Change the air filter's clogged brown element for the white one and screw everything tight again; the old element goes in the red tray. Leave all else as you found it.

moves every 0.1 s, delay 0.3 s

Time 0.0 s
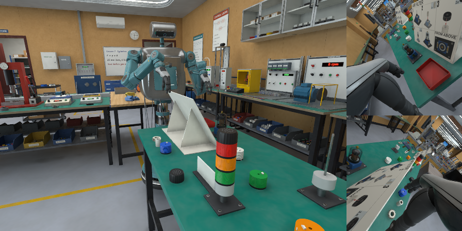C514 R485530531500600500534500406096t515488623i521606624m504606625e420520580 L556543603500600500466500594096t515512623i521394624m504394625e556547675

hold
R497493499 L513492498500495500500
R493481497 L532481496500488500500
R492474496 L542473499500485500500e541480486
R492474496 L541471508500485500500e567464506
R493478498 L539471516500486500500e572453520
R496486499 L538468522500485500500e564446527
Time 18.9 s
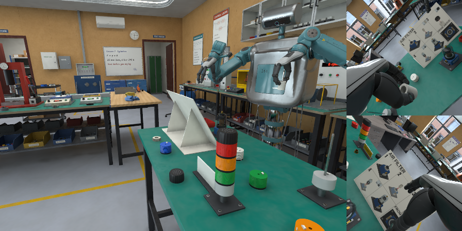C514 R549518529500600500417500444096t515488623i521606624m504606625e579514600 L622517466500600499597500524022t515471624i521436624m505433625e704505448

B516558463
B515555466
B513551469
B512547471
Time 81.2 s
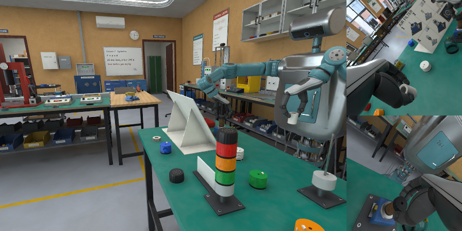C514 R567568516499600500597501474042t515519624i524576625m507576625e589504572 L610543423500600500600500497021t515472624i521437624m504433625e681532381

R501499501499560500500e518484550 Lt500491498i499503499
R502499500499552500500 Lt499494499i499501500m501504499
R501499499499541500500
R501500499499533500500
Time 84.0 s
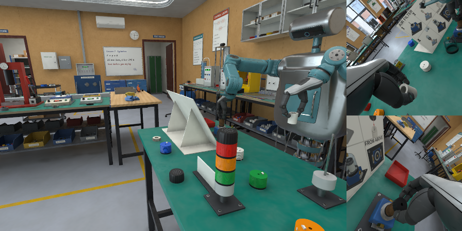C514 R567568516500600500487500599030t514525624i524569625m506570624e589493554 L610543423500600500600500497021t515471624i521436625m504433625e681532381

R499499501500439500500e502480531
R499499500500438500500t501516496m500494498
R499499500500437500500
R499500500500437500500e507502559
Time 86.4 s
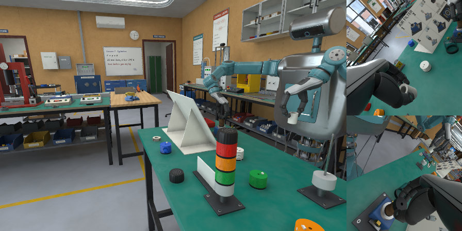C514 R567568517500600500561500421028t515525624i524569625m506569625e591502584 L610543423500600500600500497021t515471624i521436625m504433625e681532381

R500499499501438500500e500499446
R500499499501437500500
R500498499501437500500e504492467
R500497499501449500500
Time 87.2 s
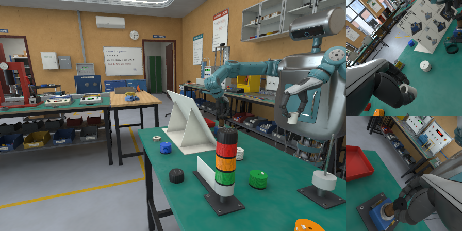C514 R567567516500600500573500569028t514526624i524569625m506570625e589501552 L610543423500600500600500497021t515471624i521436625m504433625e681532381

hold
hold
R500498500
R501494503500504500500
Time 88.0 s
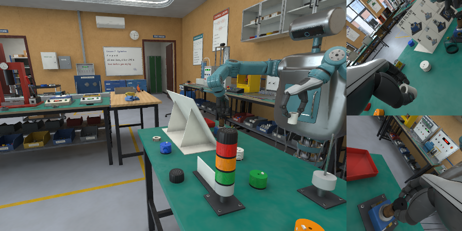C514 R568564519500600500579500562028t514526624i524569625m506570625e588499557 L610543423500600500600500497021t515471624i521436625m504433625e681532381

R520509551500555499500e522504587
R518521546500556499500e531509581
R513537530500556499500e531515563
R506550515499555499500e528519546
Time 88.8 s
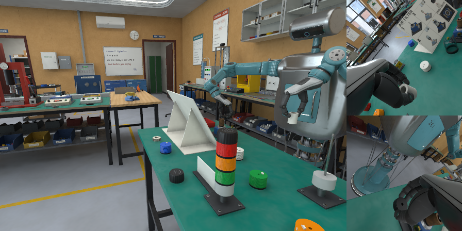C514 R580582547500600500562500422028t513526624i524569625m506570625e606505611 L610543423500600500600500497022t515471624i521437625m504433625e681532381

R500515500
R500508500t501510498i499494499m500494499
Rt500504500i500498500m500498500
Rt500499500i500501500m500501500
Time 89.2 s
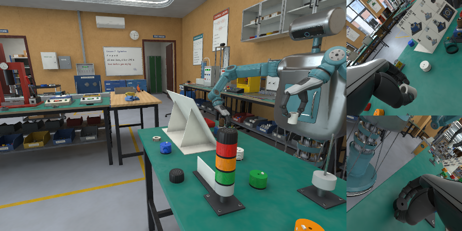C514 R580594547501600500540500408028t513526624i524569625m506570625e608509613 L610543423500600500600500497022t515471624i521437625m504433625e681532381

Rt500499500i500502500
Rt500499500i500502500m500502500
Rt500498500i500503500m500502500
Rt500494500i500506500m500506500
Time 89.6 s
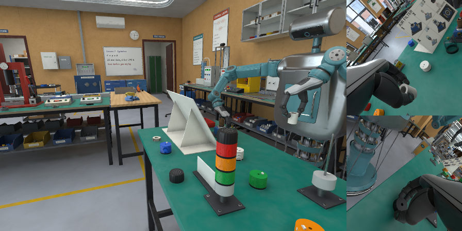C514 R580595547500600500540500408032t513524624i525570625m506571625e608510613 L610543423500600500600500497022t515471624i521437625m504433625e681532381

Rt501492500i500507500m500507500
Ri499506500
hold
Rt501498500
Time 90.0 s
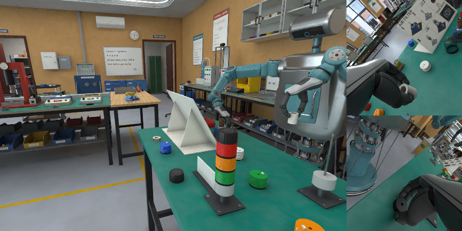C514 R580595547500600500540500408042t513519624i525576625m506576625e608510613 L610543423500600500600500497022t515471624i521437625m504433625e681532381

hold
Rt501499500
Lt501490497
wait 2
R500479500500509500500
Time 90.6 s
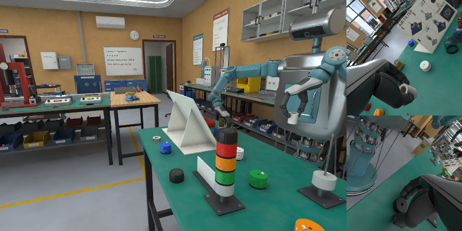C514 R580595547500600500540500408049t515515624i524579625m506579625e608510613 L610543423500600500600500497022t515471624i521437625m504433625e681532381

R500458500500518500500t500502500i500499500m500498500
R500443500500522500500t500504500
R500441497500522500500t500501500e524480523
R495445486500522500500t500504500i500498500m500498500
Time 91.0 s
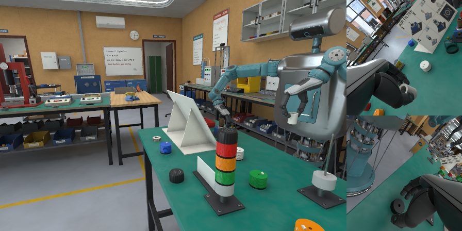C514 R580587547500600500528500404049t515515624i524579625m506579625e612506617 L610543423500600500600500497021t515471624i521437625m504433625e681532381

R490454472500522500500t500499500i500499500m501500500
R484473457500522499500
R479491446499522499500m500501500
R478504443499522500500e464483457
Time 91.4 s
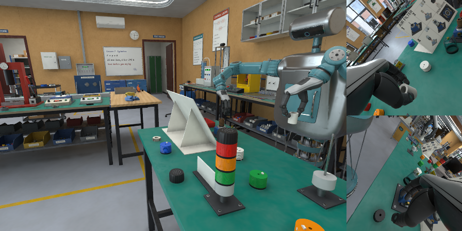C514 R578564542499600501497501400044t515518624i524577625m506577625e617499622 L610543423500600500600500497021t515471624i521437625m504433625e681532381

R481513447500523500500t500503500i500498500m500497500e467486454
R488525466500523500500t500508500i500492500m500491500
R495535486499521500500t500512500i500489500m500488500
R499527498499513501500t500511500i500489500m500488500
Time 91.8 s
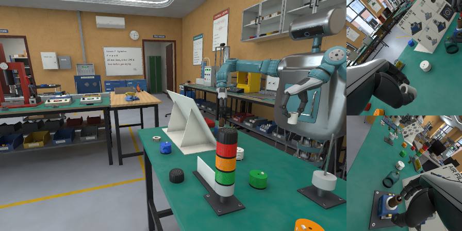C514 R569563520500600501465501406045t515517624i524577625m506577625e603493606 L610543423500600500600500497021t515471624i521437625m504433625e681532381

R500512500t500509500i500496500m500495500
Rt500498500i500499500
Rt500504499m500499499
Rt501508497i500497499m500496498
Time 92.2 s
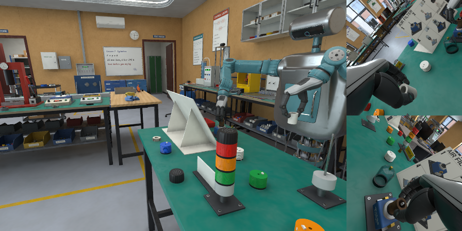C514 R567573516500600500448500415025t515526625i524566625m507565626e599497601 L610543423500600500600500497021t515471624i521437625m504433625e681532381

Rt501513497i499495499m500495498
hold
R500488500 L496504508500502500500
R500465500 L488512524500505500500
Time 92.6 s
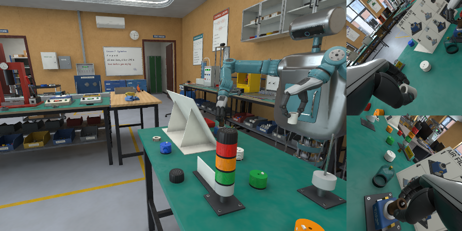C514 R567573516500600500448500415024t515526624i524566625m507565625e599497601 L610543423500600500600500497021t515471624i521437625m504433625e681532381

R496456510500502500500m499495498 L481518538500507500500
R489466527500504500500e516486523 L478521546500508500500
R483483542500505499500 L476520549500508501500
R478493550500506499500 L475518551500508501500
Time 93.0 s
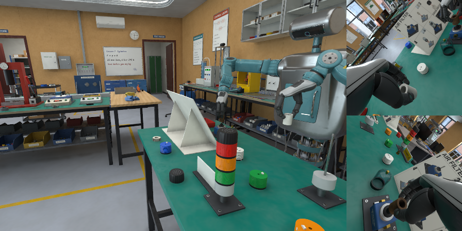C514 R567562518499600500447500415023t515527624i523566625m507565625e602492604 L606547432500600500600500491021t515471624i521437625m504433625e674536385

R477498554500506500500 L474513552500508501500
R477500555500506500500 L474510553500508500500
R478502554500506500500 L474506553500508500500
R477502554501506500500e518507517 L474503553500508500500
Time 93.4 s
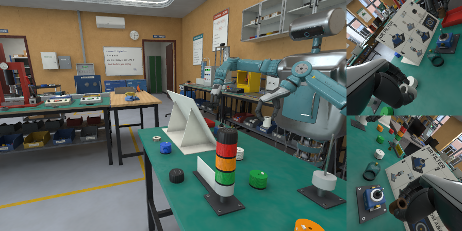C514 R559557538500600500440500420023t515527624i523566625m506565625e612494617 L596555453500600500598500479021t515471624i521437625m504433625e659542398

R479510550501506500500e514506512 L474500553501508501500
R482525542500506500500e509507507 L474500553501508501500
R488539529500506500500 L474500553500508501500
R493544515501506500500 L473499553500508501500
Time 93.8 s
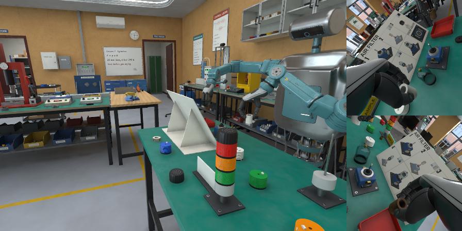C514 R551559560500600500434500425023t515527624i523566625m506565625e620498624 L586556476500600499595500468021t515471624i521437625m504433625e645542415

R498536504501505500500 L474500553501508500500e477482539
R500518500 L474500553501508500500e476471534
L476503549501508501500e479467529
R501500500500500501500 L479508542501508501500e485471526
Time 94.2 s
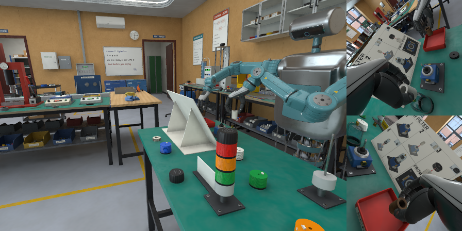C514 R548575568501600500428501431023t515527624i523566625m506565625e619501623 L576557499500600499590499457021t515471624i521437625m504433625e635536433

L485509528501506501500e492481519
L493505512
hold
hold
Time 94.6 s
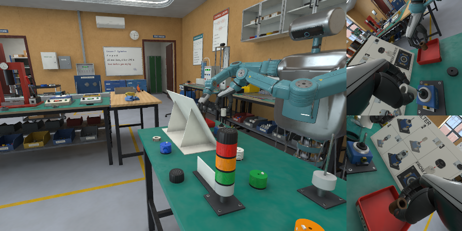C514 R548576568500600500427500431023t515527624i523566625m506565625e619501623 L568559517500600499585499448021t515471624i521437625m504433625e628524445

hold
R499512500 L500512500e500498496
R500523500 L501524501e500497495
R500526500 L500530500e500499495
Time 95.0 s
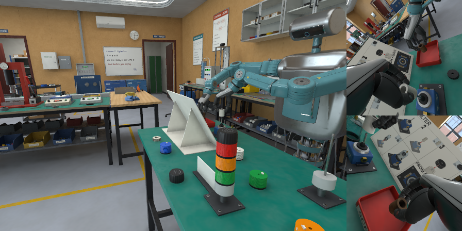C514 R548576568500600500427500431023t515527624i523566625m506565625e619501623 L568559518499600499585500447021t515471624i521437625m504433625e628524445

R500522500 L500528500e500500497
R500518501 L500521500e501500498
R500513500t500508498m500496499e497506497 L500514500t501493498m501504499e501500499
R500507500t500503500i500499500m500499500e499506499 Lt500498500i500501500m500501500e500500499
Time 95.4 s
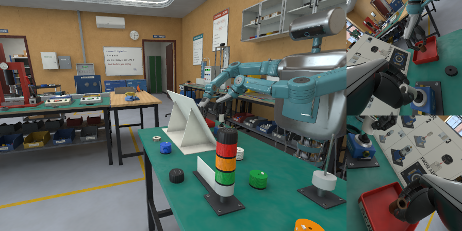C514 R548586568500600500427500431023t515527624i523566625m506565625e616503621 L568570518499600499585500447021t515471624i521437625m504433625e628523444

Rt500499500i500501500m500501500e500505500 L500502500t500501500i500499500m500499500
Rt500499500i500502500m500502500 Lt500501500i500498500m500498500
Rt500498500i500502500m500502500 Lt500501500i500498500m500498500
R500501500t500498500i500503500m500503500 Lt500502500i500497500m500497500
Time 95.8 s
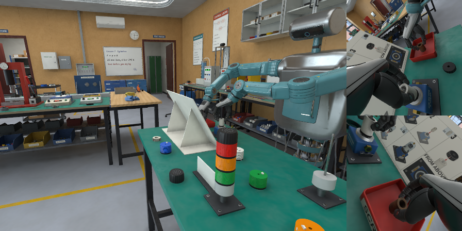C514 R548589568500600500427500431025t515526624i523566625m506565625e616505621 L568574518499600500585500447023t515473624i521436625m504432625e628523443

Rt500495500i500505500m500506500 Lt500506500i500493500m500494500
Rt500493500i500508500m500509500 Lt500509500i500492500
L500500500t500507500i500493500
hold
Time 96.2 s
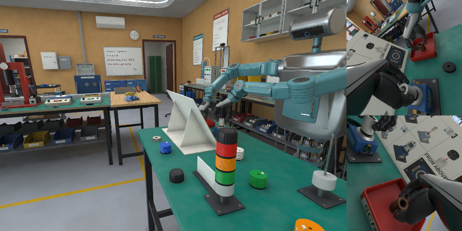C514 R548589568500600500427500431031t515524624i523570625m506569625e616505621 L568574518499600500585500447029t515475624i521432625m504429625e628523443

hold
hold
R500497500t500498500i500502500m501502500 L500497500t500503500i500496500m500497500
R500484500t500496500i500503500m501503500 L500483500t500508500i500491500m500491500
R502471498500497500500 L501468498t500509500i500491500m500491500e495479494
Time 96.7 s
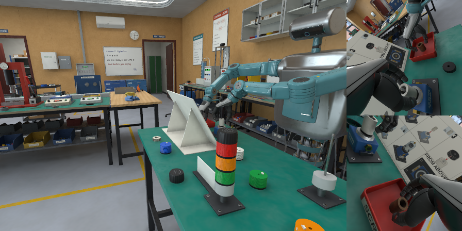C514 R548589568500600500427500431043t515518624i523576625m506576625e616505621 L568574518499600500585500447041t515482624i521426625m504425625e628523443

R513469492500483500500 L506465488e496472482
R526475485500468499500 L511471477e500477471
R537483477500457499500 L515481465500499499500
R546492471500452500500 L521491454500498499500
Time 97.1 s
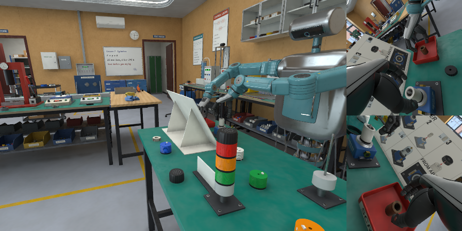C514 R550580567500600500434500425049t515515624i523579625m507579625e619504623 L569564516499600500585501447058t515490624i521417625m504416625e627516440

R551500468500450500500 L524497447500498500500
R553505468500449499500 L525500445500498500500
R543517474500457499500 L525500445
R527533484500471499500 L525501445500498499500
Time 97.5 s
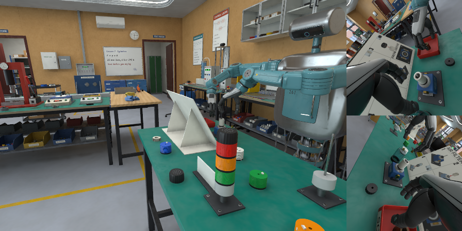C514 R567576555499600501494500400050t515514624i523579625m507579625e618504622 L576558498499600500586501449060t515491624i521416625m504416625e631514420

R514532492500484499500 L526501445
R506517497 L526500445500498499500
L526500445
L525500445500498499500
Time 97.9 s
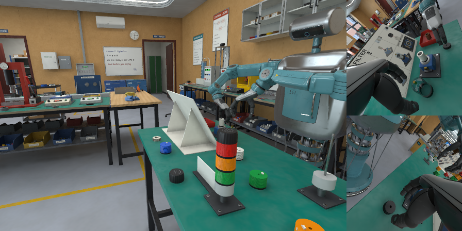C514 R580586547500600500538500408050t515514624i523579625m507579625e611508616 L586558475499600500587501451060t515491624i521416625m504416625e644515399

L524500448
L522500453500498499500
L515501467e532493484
L507501484
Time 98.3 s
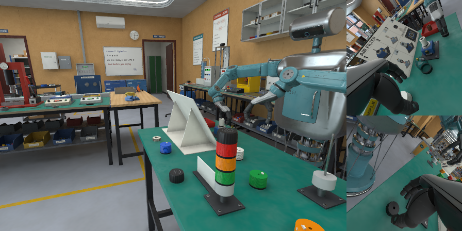C514 R580587547500600500539500408050t515514624i523579625m507579625e610509615 L596558452499600500589501454060t515491624i521416625m504416625e663514383

hold
hold
hold
R500517500t501504500i500497500m500497500
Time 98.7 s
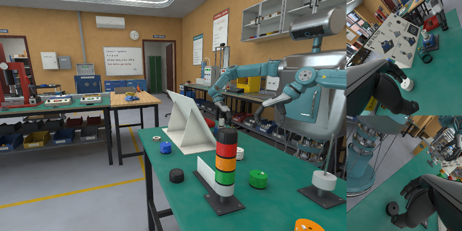C514 R580587547500600500539500408050t515514624i523579625m507579625e610509615 L600558443499600500589501455060t515491624i521416625m504416625e672513379

R500531500t501510500i500491500m500491500
R500526500t500513500i500488500m500488500
Rt500505500i500495500m500495500
Rt500504499i500498499m499498499
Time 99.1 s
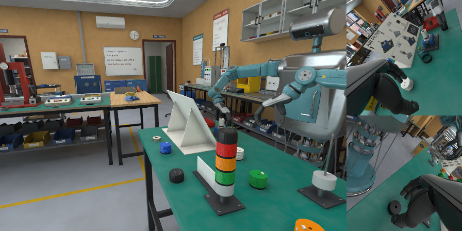C514 R580593547500600500539500408044t515517624i523576625m507576625e609511614 L600558443500600500589500455060t515491624i521416625m504416625e671513379

R500498500500498500500t501509498i500497499m499497499
R499485500500490500500t501514497i499494499m499494498
R499468500500480500500e493487494
R500455500500467500500t501513497i499492498m500493498e488483487
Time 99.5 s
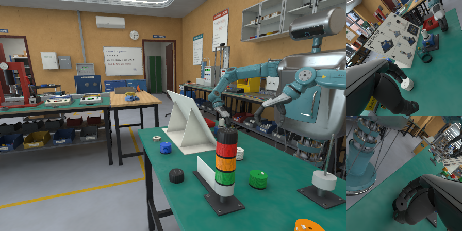C514 R580595547500600500540500408031t515524624i524571625m506570625e609512613 L599558443500600500589500455060t515491624i521416625m504416625e671513379

R500448498500457500500e483482479
R498445494500452499500e479481471
R495448487501451499500t500513497e475481460 L500500500
R489462472501450500500e470485441
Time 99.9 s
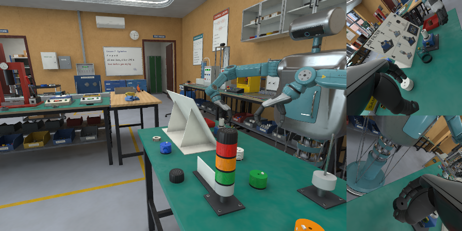C514 R580578547499600500575500434029t516525624i524570625m506569625e604506609 L599558443500600500589500455060t515491624i521416625m504416625e671512379

R484478457501450500500e471491425
R481491448501450500500e477497414
R481499447501450500500e487500412
R485507454500450500500e497503423
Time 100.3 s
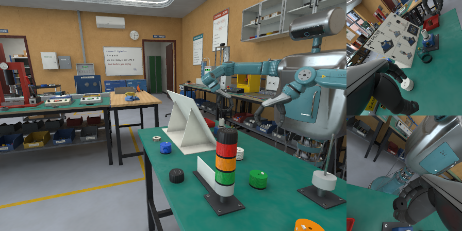C514 R575562537500600499600500499029t515525624i524569625m506569625e592500587 L599558443500600500589500455060t515491624i521416625m504416625e671513379

R488512465500454501500e502506440
R493509480500470501500e503504466
R497504492
hold
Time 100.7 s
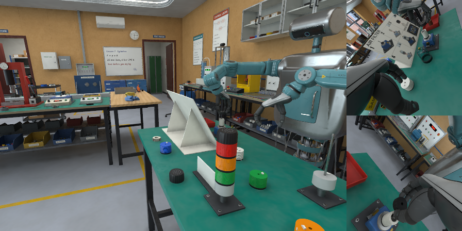C514 R568564518501600499577500563029t515525624i524569625m506569625e588502556 L599558443500600500589500455060t515491624i521416625m504416625e671512379

hold
hold
R500507500
R500512500500504500500
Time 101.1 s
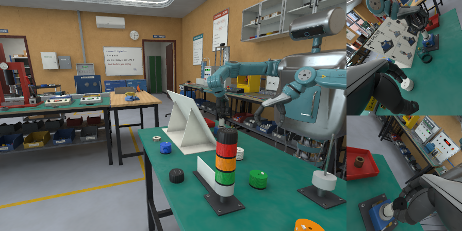C514 R567565516500600500570500571029t515525624i524569625m506569625e589502553 L599558443500600500589500455060t515491624i521416625m504416625e671513379

R501510500500525500500
R501504500500547500500e498508515
R500501500500559500500e497506527
R500501500500562500500
